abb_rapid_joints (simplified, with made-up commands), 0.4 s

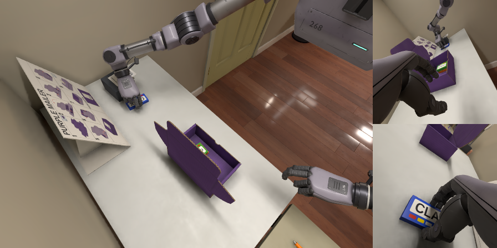R joints 36 35 36 66 -90 -107, 472 -504 18, 1 4 -100, 25 97 4, 45, tips 15 8 124, 22 67 125, 5 69 125, -12 41 57, -27 39 52. L joints -14 34 134 77 -72 -46, 344 182 167, 10 -33 -94, -28 90 -34, 52, tips 14 -13 124, 24 -80 126, 5 -81 125, -11 -40 66, -27 -38 59. Torso joints 556. Base. Camera 715 46 746, -39 -35 -85, -72 69 4
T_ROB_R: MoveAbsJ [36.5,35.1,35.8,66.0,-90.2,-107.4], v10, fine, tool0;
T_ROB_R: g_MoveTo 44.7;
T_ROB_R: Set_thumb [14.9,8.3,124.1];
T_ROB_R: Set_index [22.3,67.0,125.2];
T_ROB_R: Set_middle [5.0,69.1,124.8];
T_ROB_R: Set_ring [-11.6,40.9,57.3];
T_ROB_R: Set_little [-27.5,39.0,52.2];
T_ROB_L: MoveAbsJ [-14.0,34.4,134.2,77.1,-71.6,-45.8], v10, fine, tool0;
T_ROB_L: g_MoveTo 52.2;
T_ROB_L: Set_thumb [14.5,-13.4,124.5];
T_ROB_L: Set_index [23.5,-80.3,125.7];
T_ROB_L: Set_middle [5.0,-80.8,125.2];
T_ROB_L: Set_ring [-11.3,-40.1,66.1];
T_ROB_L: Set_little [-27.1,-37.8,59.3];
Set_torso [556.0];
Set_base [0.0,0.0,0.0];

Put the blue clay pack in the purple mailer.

T_ROB_R: MoveAbsJ [30.2,38.3,50.8,71.1,-93.6,-98.0], v150, fine, tool0;
T_ROB_R: g_MoveTo 29.7;
T_ROB_R: Set_thumb [15.7,18.2,123.6];
T_ROB_R: Set_index [22.3,61.3,124.0];
T_ROB_R: Set_middle [5.0,65.2,123.8];
T_ROB_R: Set_ring [-11.6,42.0,56.1];
T_ROB_R: Set_little [-27.4,39.8,51.2];
T_ROB_L: MoveAbsJ [-13.9,34.3,134.1,77.1,-71.6,-45.8], v10, fine, tool0;
T_ROB_L: Set_thumb [14.6,-13.6,124.5];
T_ROB_L: Set_index [23.7,-80.0,125.7];
T_ROB_L: Set_ring [-11.4,-40.5,66.3];
T_ROB_L: Set_little [-27.2,-37.6,59.1];
Set_base [0.1,-0.1,0.0];
